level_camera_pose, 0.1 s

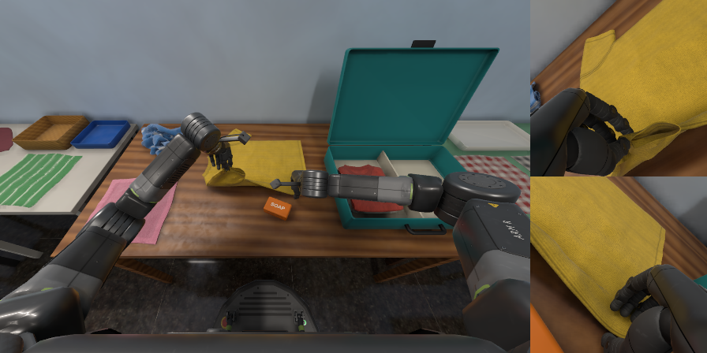R 116 574 380, 0 100 0, 0 0 100, 28, tips 15 25 124, 21 67 125, 4 68 125, -12 66 122, -28 68 109. L -140 479 419, 0 98 -18, 0 -18 -98, 0, tips 18 -48 121, 27 -58 126, 4 -51 124, -12 -49 122, -28 -50 109. Base. Head 0 48. Camera 590, 0 78 62, 100 0 0
R529644345500600500500500600028t500500500i500500500m500500500r500500500l500500500 L465620355500598482500482402000t500500500i500500500m500500500r500500500l500500500 B500500500 E500500

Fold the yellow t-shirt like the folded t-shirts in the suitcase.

R529644346500600500500500600022t500503500i500496500m500496500r500497500l501497500 Lt501478488i493521491m501506497r500499500l500499500
